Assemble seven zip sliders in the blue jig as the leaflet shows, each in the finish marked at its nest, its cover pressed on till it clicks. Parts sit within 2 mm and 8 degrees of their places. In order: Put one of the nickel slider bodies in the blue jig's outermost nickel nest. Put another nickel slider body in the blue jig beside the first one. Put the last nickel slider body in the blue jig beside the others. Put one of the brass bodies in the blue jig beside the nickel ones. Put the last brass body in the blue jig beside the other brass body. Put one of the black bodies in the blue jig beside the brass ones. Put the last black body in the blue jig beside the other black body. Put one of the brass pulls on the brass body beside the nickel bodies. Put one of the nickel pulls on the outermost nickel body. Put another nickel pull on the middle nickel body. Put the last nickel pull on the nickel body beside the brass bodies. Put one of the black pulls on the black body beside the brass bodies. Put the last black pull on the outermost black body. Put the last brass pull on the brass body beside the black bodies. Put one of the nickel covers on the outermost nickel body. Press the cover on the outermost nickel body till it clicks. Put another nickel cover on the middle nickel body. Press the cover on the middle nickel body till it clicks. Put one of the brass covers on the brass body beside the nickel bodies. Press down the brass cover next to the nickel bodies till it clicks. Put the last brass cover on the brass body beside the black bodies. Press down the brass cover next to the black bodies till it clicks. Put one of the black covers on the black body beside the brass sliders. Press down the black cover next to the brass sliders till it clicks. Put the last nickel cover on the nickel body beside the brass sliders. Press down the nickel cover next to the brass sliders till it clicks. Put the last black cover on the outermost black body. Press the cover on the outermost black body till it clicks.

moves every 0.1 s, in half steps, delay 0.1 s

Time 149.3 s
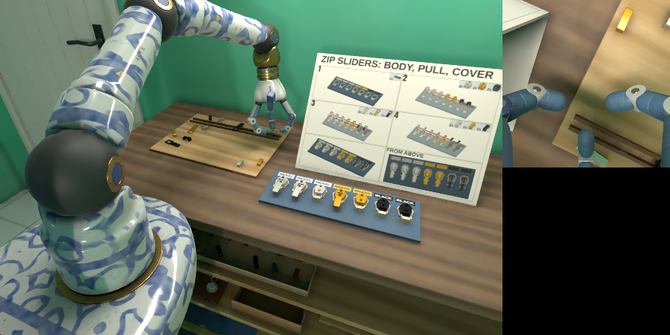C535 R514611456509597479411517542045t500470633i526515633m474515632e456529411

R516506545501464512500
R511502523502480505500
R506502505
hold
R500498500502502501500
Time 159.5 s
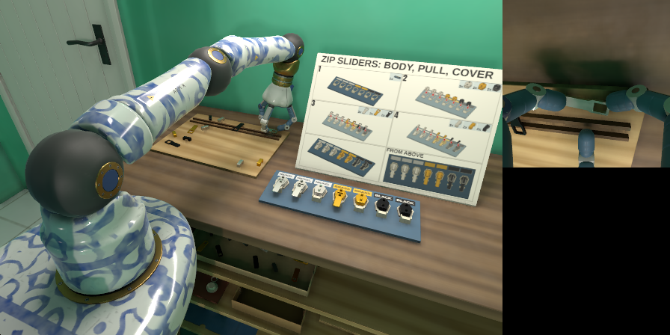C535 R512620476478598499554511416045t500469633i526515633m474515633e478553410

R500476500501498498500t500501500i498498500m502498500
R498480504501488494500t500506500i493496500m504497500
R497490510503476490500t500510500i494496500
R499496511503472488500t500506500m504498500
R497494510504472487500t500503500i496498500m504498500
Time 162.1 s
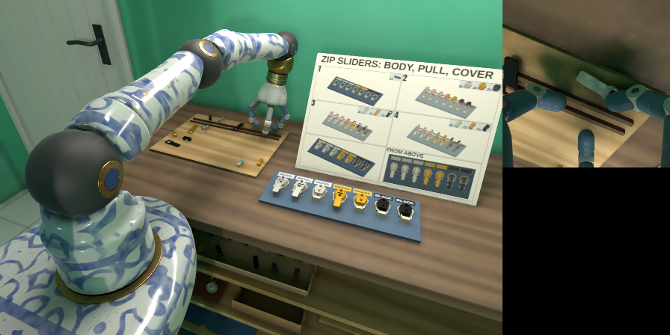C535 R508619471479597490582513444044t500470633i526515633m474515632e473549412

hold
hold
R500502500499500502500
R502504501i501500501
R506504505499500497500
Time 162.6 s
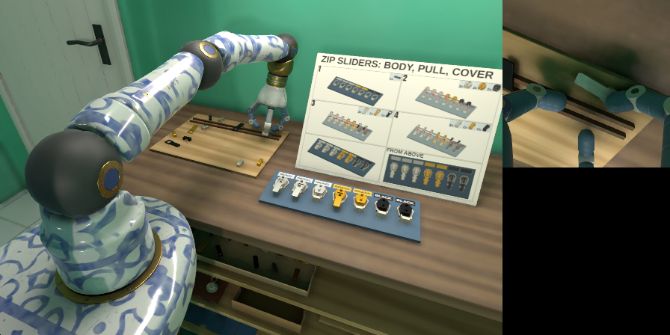C535 R508620471478597490582513444044t500470633i525515632m474515632e475551412

R509504509499500493500i503501502
R513504511499500493500
R513504511499500493500
Ri504502502
hold
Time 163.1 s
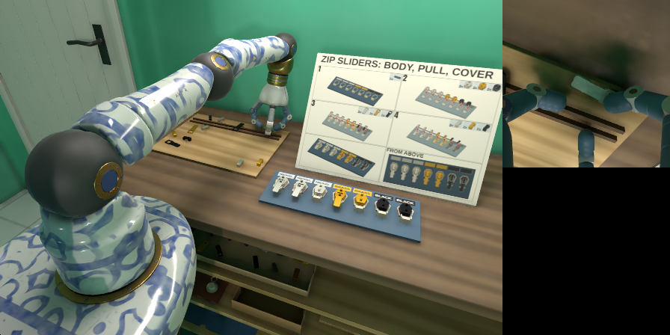C535 R511620473484598490582508444043t500470633i524514632m474515632e480556410

Ri505503503
hold
R500500500
R500490500500500500500i505503503
R501480498501498498500t500504500i500500502m502499500
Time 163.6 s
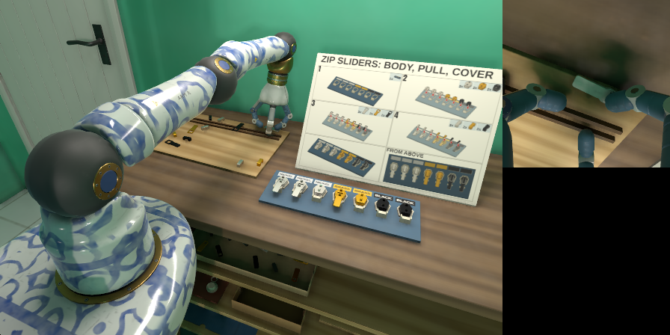C535 R511619474484598490582507444046t500470633i528516634m474515632e480556410

R498480504504498495500t500506500i492495499m507496500
R497486512506498492500i490495498m509495500
R497492516506498492500t500504500i494497499m504498500
R498494517506498492500t500503500i495497499m504498500
R498494517507496490500t500503500i497498500m502499500
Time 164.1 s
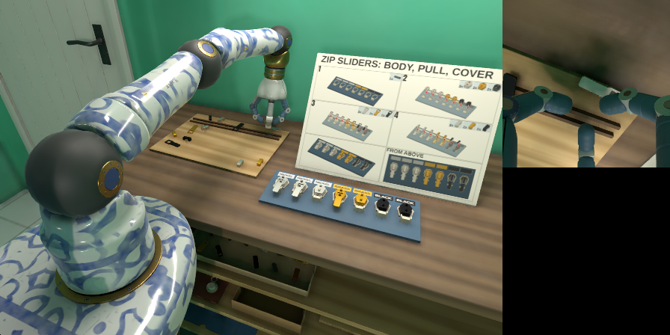C535 R511616477489599494584506446030t500476633i520512633m481511633e473550412

R498494517505496489500t500503500e474494508
R498494517504498491500t500500499i498499499m502499499e478500505
R498494514506498492500t500503498i494497497m506497497e479492507
R498496508t500500499i499499499m501499499e485494504
Rt500503499i497498498m503498498
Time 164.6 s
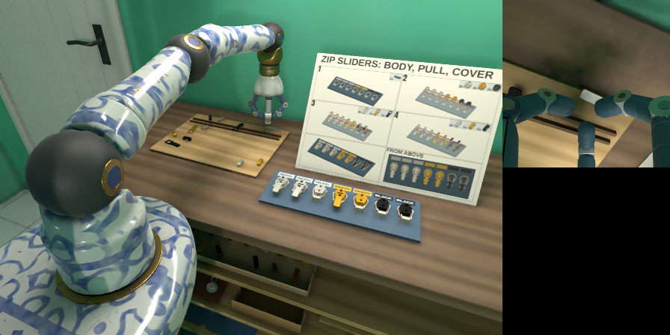C535 R510615481498600499585502448020t500480631i514508631m486509631e467547414

Rt500500502i503502502m497501502
hold
R500502500t500499501m497502502
R501512503500498500500
R501522503500494500500
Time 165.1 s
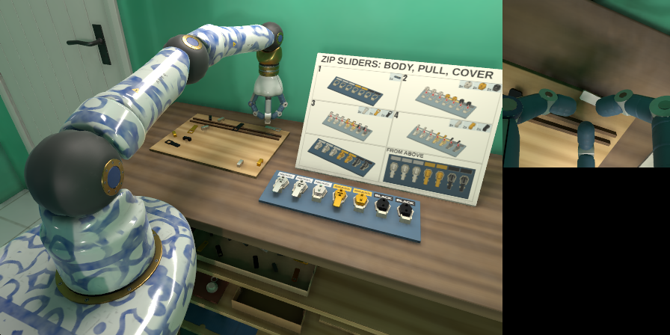C535 R510615481498600499586501448023t500480633i517510633m483510633e466548414

R502526501
R502526501503496499500
R500522500
R500514500
R500506500
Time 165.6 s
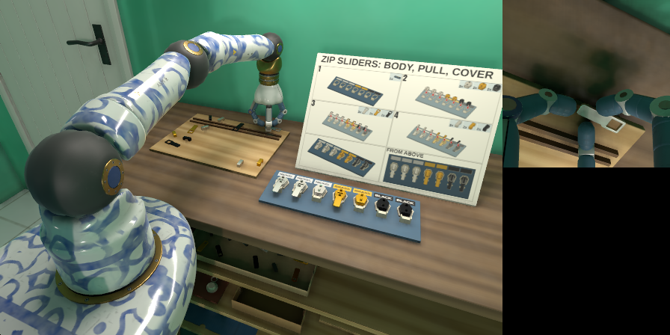C535 R511622482498600500587502451024t500480633i517510633m483510633e466550414

hold
hold
R500502500500500500500t500503500i498498500m501499501
Rt500506500i496497500m503498501
Ri495497500m504497500
Rt500504500i495497500m504497500
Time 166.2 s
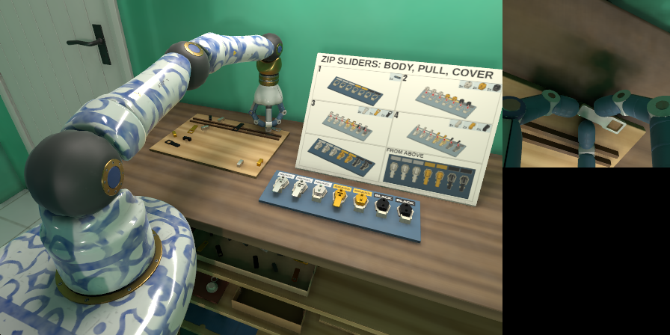C535 R511622481498600500587501451017t500484633i514508633m485509633e466551414

Rt500504500i495497500m504497500
Rt500500499i498499499m501499500
Rt500501499i497499497m503498498
Rm503498497
hold
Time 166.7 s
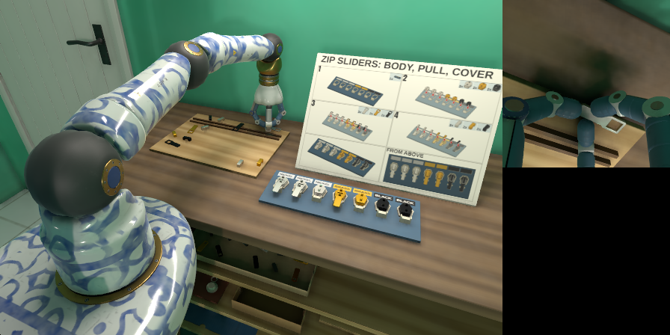C535 R511622481498600500587501451013t500486632i513507633m486507633e466551414

Rm503499498
hold
hold
R500492500
R500480500500498500500
R501462494500494500500
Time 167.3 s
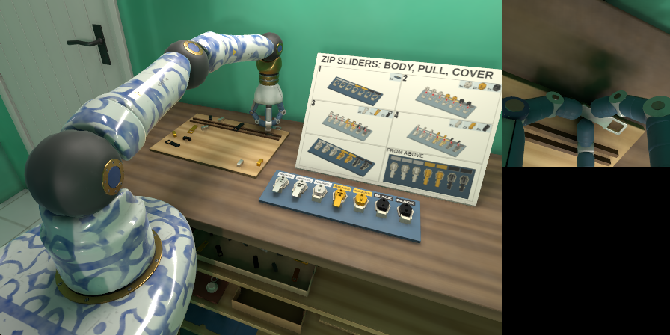C535 R511620481498600500588502452013t500486632i513507632m486507632e466550414

R502450481500488500500t500500499
R507452448497474501500
R514464416495460502500
R515480400496452503500e452434490
R515494396496452503500
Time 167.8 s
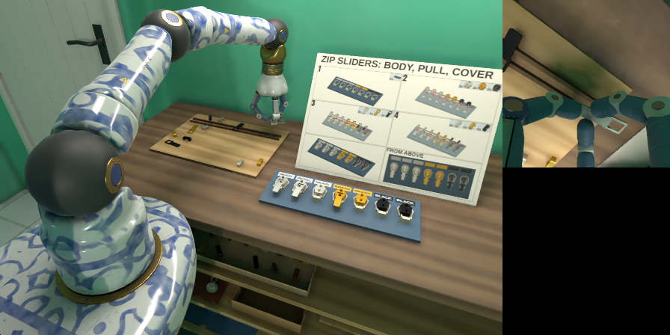C535 R513610465497600499598502479013t500486632i513506632m487507632e455533413

R513498395495452502500m504500498
R515500394494450504500
R517500395494450504500
R519500396494450504500i497500499
R521500397496450505500e509462478
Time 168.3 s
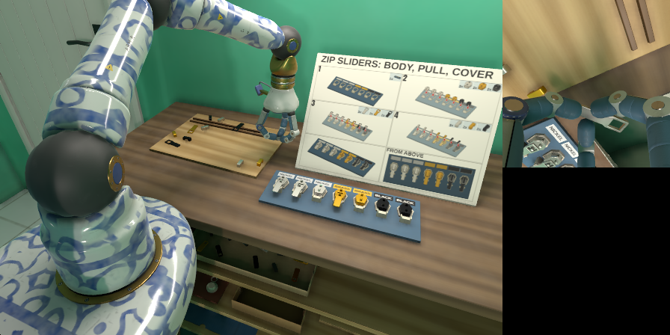C535 R518610439496600495598504521013t500486631i513506632m487508632e452520408

R524500399496452505500
R531500399496452505500i497499499m502499499
R534498401496452505500
R536500402496452505500m502498498
R537502405497450505500
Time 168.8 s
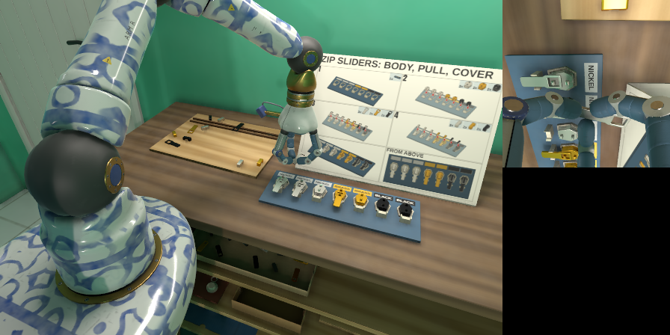C535 R525610412496600492577509563013t500486631i512506632m487508633e458509400

R538504412497450505500m503499498e542484473
R534508421497454505500e539492479
R524512441497462505500e533496483
R518512458498470504500e525498485
R509506478499482502500e512500493
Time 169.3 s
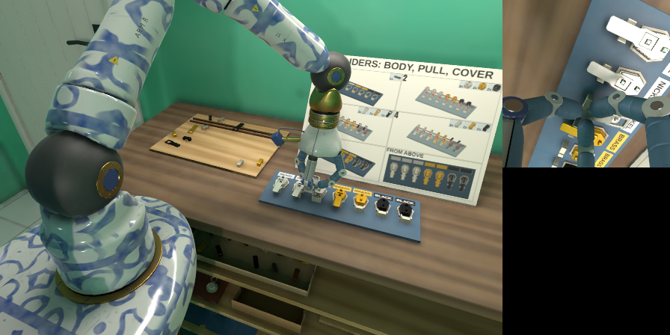C535 R534613391495599488544513589013t500486631i512506632m486507633e469505392

hold
hold
hold
R500504500498512495500
R500508500494524488500
